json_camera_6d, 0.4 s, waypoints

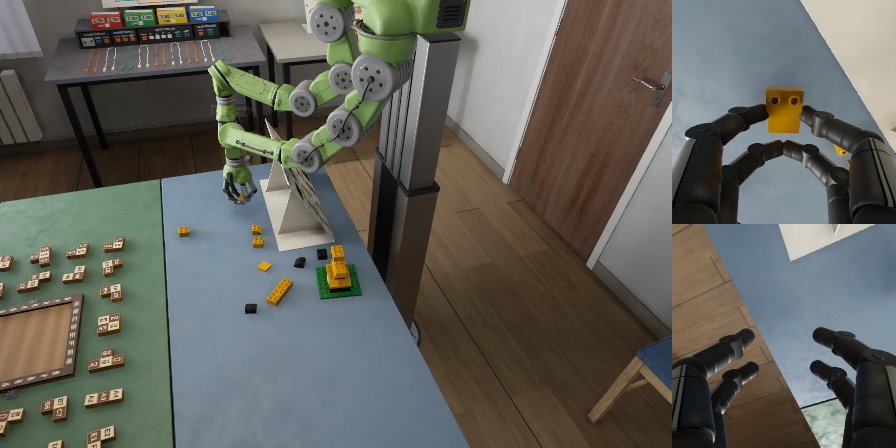R -393 -316 1753, -2 76 65, -7 64 -76, 54, tips 19 -35 147, 18 35 147, -18 35 147, -18 -35 147. L -332 -86 1634, -3 76 65, 91 29 -30, 25, tips 18 20 146, 18 -21 146, -18 -6 140, -18 5 140. Base. Camera 1074, 2 -76 -65
{"right": {"position": [-0.393, -0.316, 1.753], "rotation": [0.997, 0.061, -0.037, -0.068, 0.643, -0.763], "gripper": 0.054, "thumb": [0.019, -0.035, 0.147], "index": [0.018, 0.035, 0.147], "middle": [-0.018, 0.035, 0.147], "ring": [-0.018, -0.035, 0.147]}, "left": {"position": [-0.332, -0.086, 1.634], "rotation": [0.420, -0.583, 0.695, 0.907, 0.295, -0.301], "gripper": 0.025, "thumb": [0.018, 0.020, 0.146], "index": [0.018, -0.021, 0.146], "middle": [-0.018, -0.006, 0.140], "ring": [-0.018, 0.005, 0.140]}, "base": [0.000, 0.000, 0.000]}

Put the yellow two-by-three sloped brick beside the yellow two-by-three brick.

{"right": {"position": [-0.393, -0.316, 1.753], "rotation": [0.997, 0.062, -0.037, -0.068, 0.643, -0.763], "gripper": 0.054, "thumb": [0.019, -0.035, 0.147], "index": [0.018, 0.036, 0.146], "middle": [-0.018, 0.035, 0.146], "ring": [-0.018, -0.034, 0.147]}, "left": {"position": [-0.328, -0.204, 1.533], "rotation": [0.420, -0.578, 0.700, 0.907, 0.288, -0.306], "gripper": 0.011, "thumb": [0.018, -0.001, 0.136], "index": [0.018, 0.012, 0.130], "middle": [-0.018, 0.009, 0.132], "ring": [-0.018, -0.009, 0.133]}, "base": [0.000, 0.000, 0.000]}
